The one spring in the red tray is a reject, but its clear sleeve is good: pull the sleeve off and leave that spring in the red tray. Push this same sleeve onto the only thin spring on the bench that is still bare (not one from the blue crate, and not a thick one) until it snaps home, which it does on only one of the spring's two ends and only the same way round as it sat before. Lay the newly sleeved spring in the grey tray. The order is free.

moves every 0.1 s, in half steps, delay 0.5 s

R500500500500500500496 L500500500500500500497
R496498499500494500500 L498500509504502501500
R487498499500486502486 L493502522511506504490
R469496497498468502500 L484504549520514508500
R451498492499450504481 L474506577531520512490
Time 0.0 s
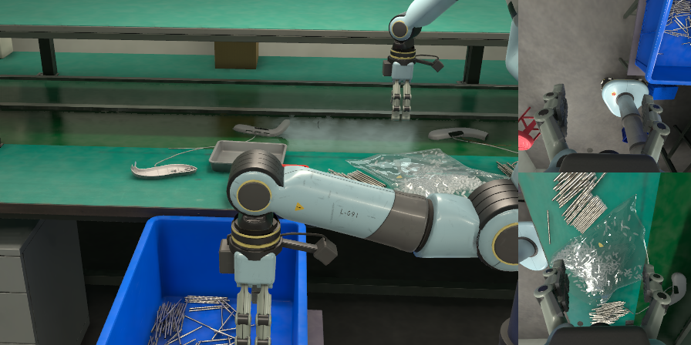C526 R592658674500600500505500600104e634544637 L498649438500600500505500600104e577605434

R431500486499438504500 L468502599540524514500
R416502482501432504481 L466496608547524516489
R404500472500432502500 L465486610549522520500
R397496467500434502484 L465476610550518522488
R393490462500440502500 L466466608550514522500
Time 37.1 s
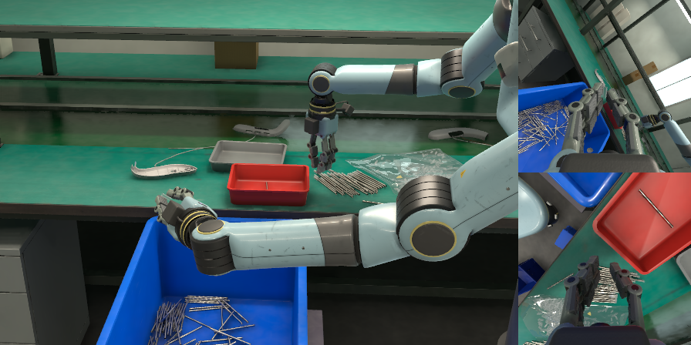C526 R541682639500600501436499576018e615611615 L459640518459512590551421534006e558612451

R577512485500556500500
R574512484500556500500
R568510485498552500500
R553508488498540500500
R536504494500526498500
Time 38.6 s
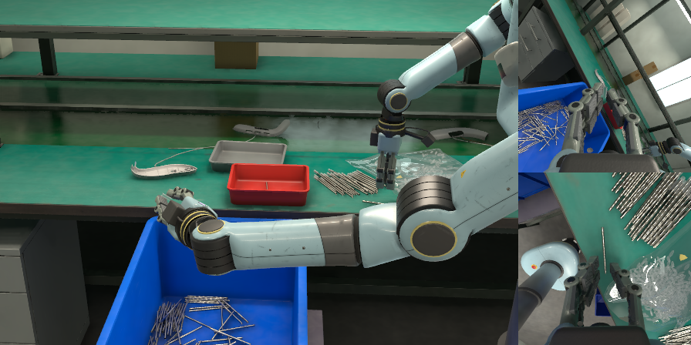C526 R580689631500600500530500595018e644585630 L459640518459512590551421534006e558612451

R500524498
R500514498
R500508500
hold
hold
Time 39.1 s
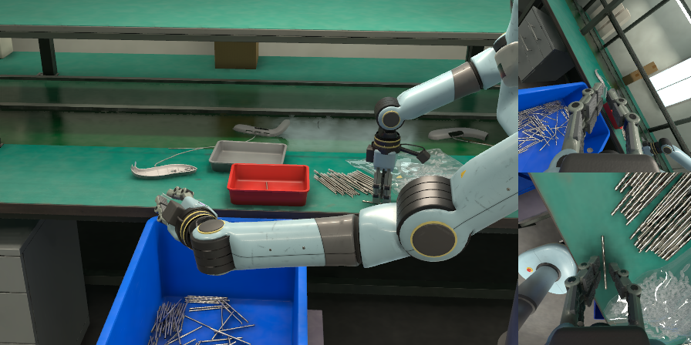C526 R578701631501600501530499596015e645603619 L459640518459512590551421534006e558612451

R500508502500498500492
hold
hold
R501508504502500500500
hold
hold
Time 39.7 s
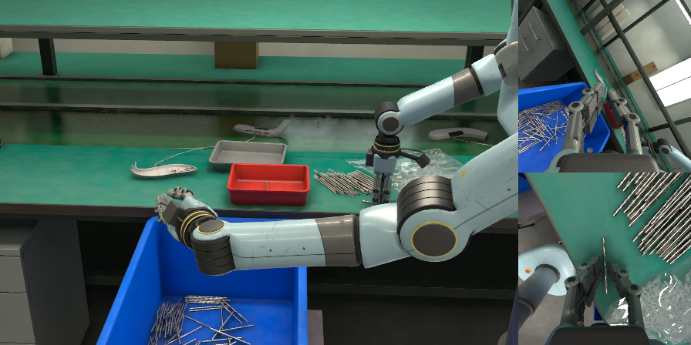C526 R579702630500600501530499596015e645604618 L460640518459512590551421534006e558612451

hold
R501504506
R501498506
R501488506
R500478502
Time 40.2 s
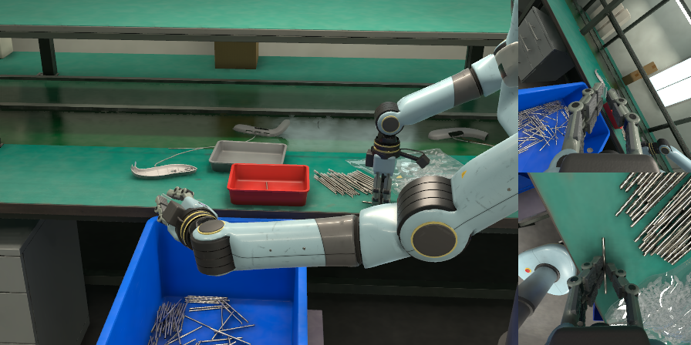C526 R578702630500600501529499596005e645604618 L460640518459512590551421534006e558612451

R502474498
R502480498
R500488500
hold
hold
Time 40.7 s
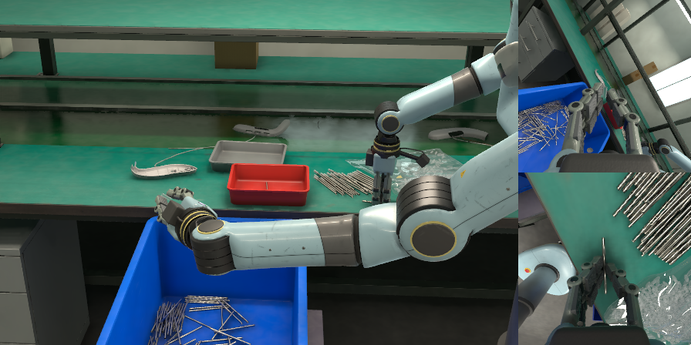C526 R578702631500600501529499596005e645603619 L459640518459512590551421534006e558612451

R502500498
hold
hold
hold
hold
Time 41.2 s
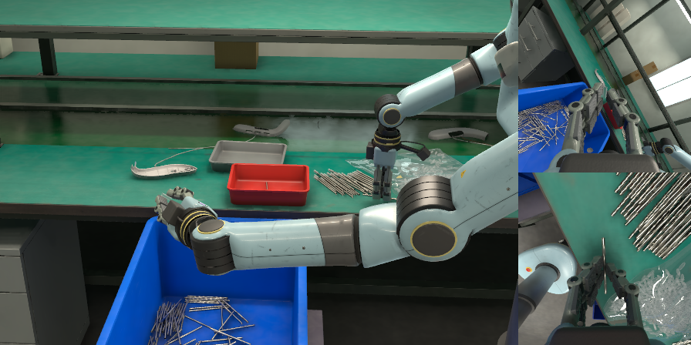C526 R578698631500600502529498596005e645599622 L459640518459512590551421534006e558612451

hold
hold
R498484498
R489468494
R470446492501502504500
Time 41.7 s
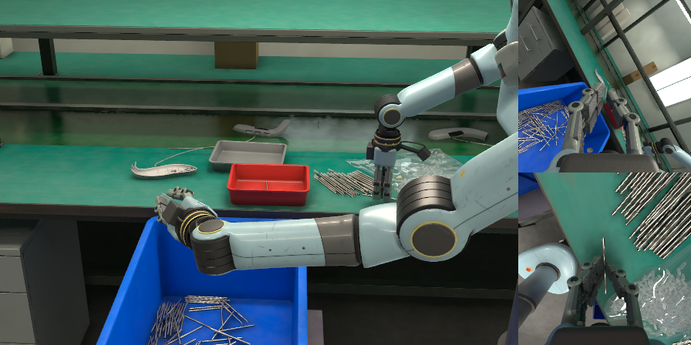C526 R578698631500600502529498596005e645599622 L459640518459512590551421534006e558612451

R447434493500502510500
R419448495500502516500
R395474496499504523500
R383490489499504525500
R383492479499502523500
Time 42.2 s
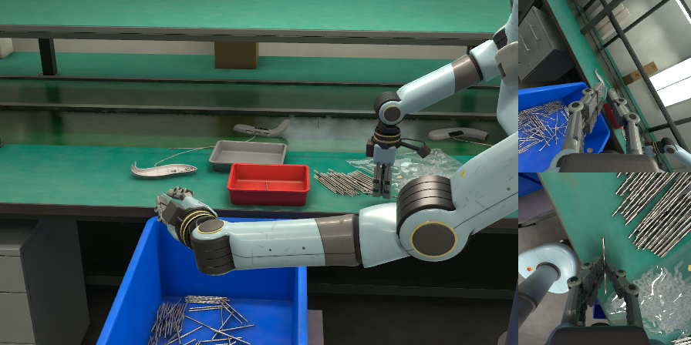C526 R578695630500600502529498596005e645596624 L460640518459512590551421534006e558612451

R384494466496500521500
R386494457496498519500
R390492448495496515500
R393490444495496513500
R395486439495494513500
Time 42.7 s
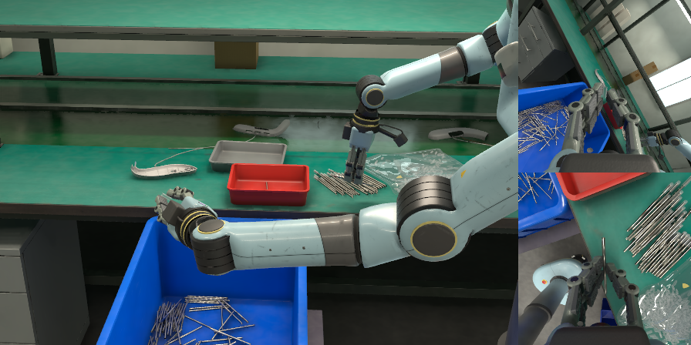C526 R556685629486599502531503595005e638599624 L459640518458512590551421534006e558612451

R398484436495492513500
R403480431495492513500
R407478430494492511500
R410474428496490509500
R410470428496488509500
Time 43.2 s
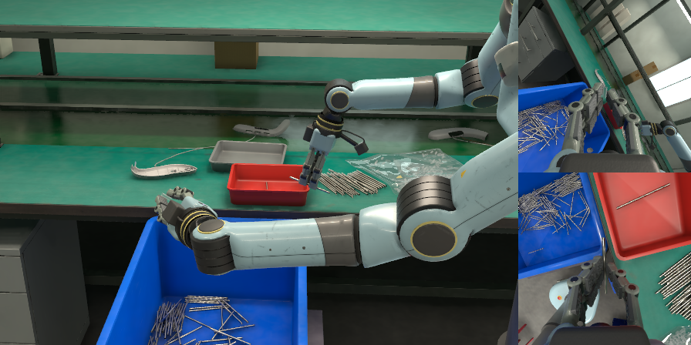C526 R528683618472596497529511595005e622617609 L459640518458512590551421534006e558612451

R414468425496488511500
R418464424496488511500
R421462421498488509500
R421458421498488509500
R425456420498486509500
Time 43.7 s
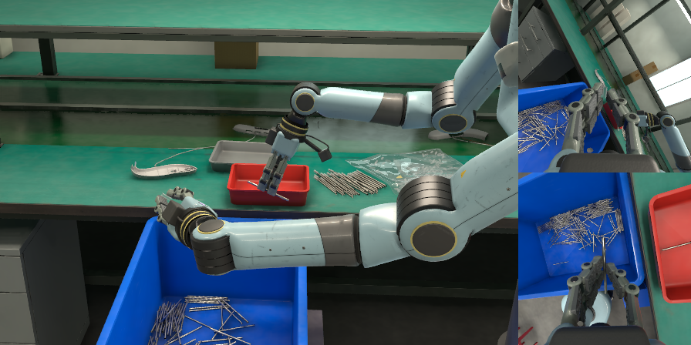C526 R500677599462592489519519596005e598625590 L459640518458512590551421534006e558612451

R429452419498486509500
R435448416500484510500
R436446416500484510500
R440446415500484508500
R442442414500484508500
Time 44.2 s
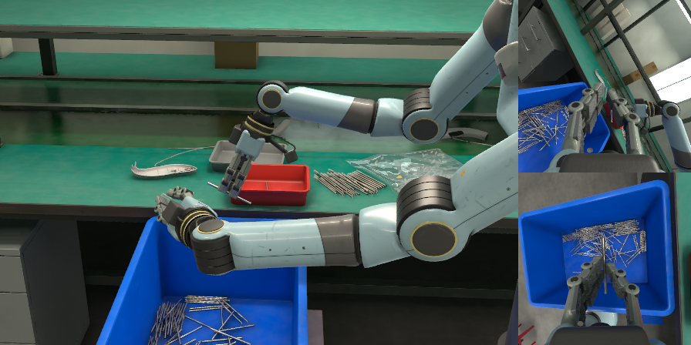C526 R479668579457588483507522597005e580623576 L459640518458512590551421534006e558612451

R446440414500484510500
R448438413500482510500
R454438412502482510500
R458434411504482509500
R464432412504482509500
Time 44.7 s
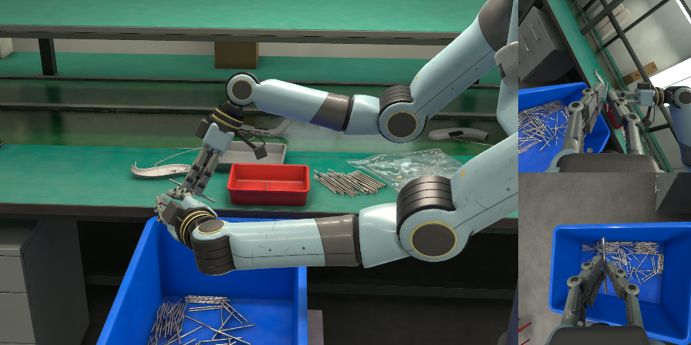C526 R464656560454585477493523597005e569617565 L459640518459512590551421534006e558612451

R466430411505480511500
R470432410505480511500
R477436415505482511500
R493464438504488507500
R505496466503492503500
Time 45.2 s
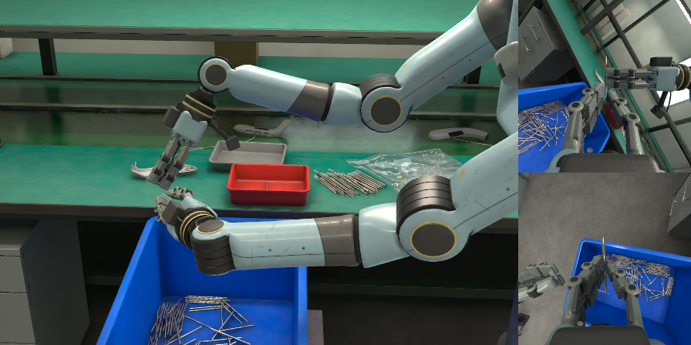C526 R451641537451582471476520595005e557606552 L459640518459512590551421534006e558612451

R510514490
R508512498
hold
hold
hold
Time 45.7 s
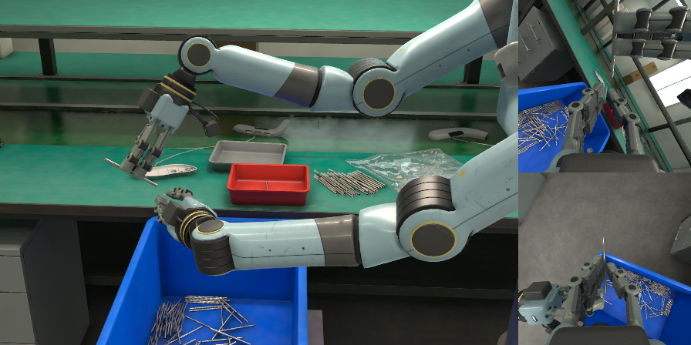C526 R444626515449579466460513591005e551596541 L459640518459512590551421534006e558612451

hold
R500500500500500502500
R502502500499500504500
R504504499
R506504501
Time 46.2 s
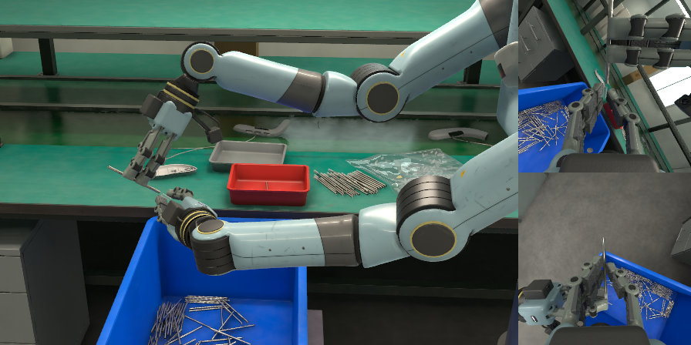C526 R445628515449579466459513590005e552598540 L459640518459512590551421534006e558612451

R504502501
R504502501
hold
hold
hold
hold
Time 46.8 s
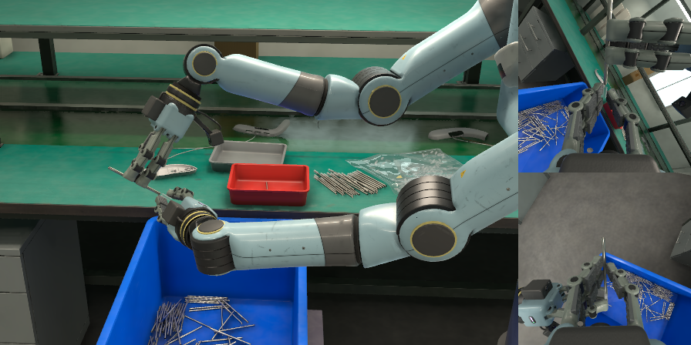C526 R446629515448578465458512590005e553599540 L459640518459512590551421534006e558612451

R502500502
hold
hold
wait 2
R502498500
hold
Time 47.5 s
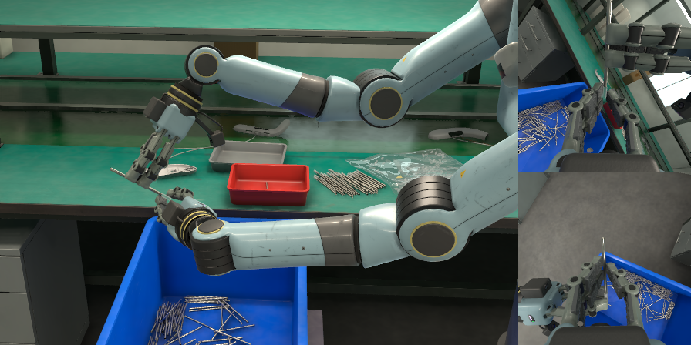C526 R446629515448578465458512590005e554600540 L459640518459512590551421534006e558612451

R502498498
hold
R502500500
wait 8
R502500502
hold
hold
R504500499
hold
hold
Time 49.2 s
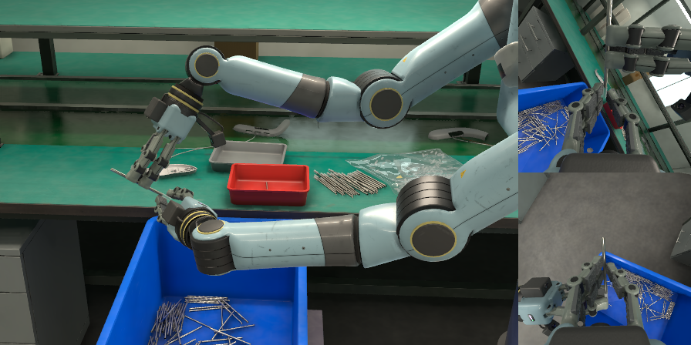C526 R447629515448578465458512590005e554600540 L459640518459512590551421534006e558612451

R502500500
hold
hold
hold
hold
